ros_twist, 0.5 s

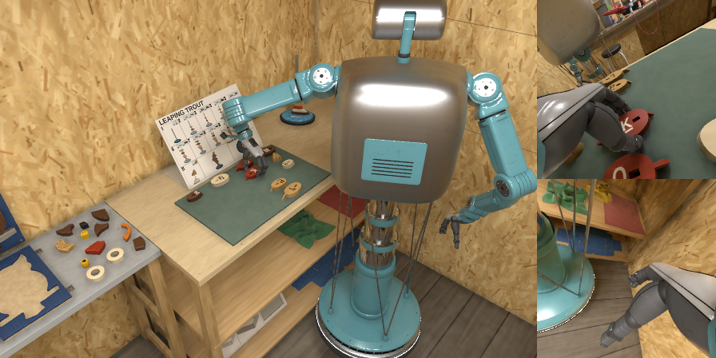R 100 -281 638, -28 4 -96, 91 34 -25, 96, tips 15 -12 123, 21 106 124, 4 106 125. L 103 523 876, -22 8 -97, 37 93 -1, 47, tips 15 -15 124, 21 -77 126, 4 -77 125. Base. Camera -1297 81 1950, 77 21 -61, 22 -97 -5

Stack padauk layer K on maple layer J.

right_twist: {linear: {x: 0.000, y: 0.000, z: 0.000}, angular: {x: 0.00, y: 0.00, z: 0.00}}
right_gripper: {position: 0.096}
right_thumb: {thumb_x: 0.000, thumb_y: 0.000, thumb_z: 0.000}
right_index: {index_x: 0.000, index_y: 0.000, index_z: 0.000}
right_middle: {middle_x: 0.000, middle_y: 0.000, middle_z: 0.000}
left_twist: {linear: {x: 0.000, y: 0.000, z: 0.000}, angular: {x: 0.00, y: 0.00, z: 0.00}}
left_gripper: {position: 0.030}
left_thumb: {thumb_x: 0.002, thumb_y: -0.015, thumb_z: -0.002}
left_index: {index_x: 0.000, index_y: 0.009, index_z: -0.002}
left_middle: {middle_x: 0.000, middle_y: -0.003, middle_z: 0.000}
cmd_vel: {linear: {x: 0.000, y: 0.000}, angular: {z: 0.000}}
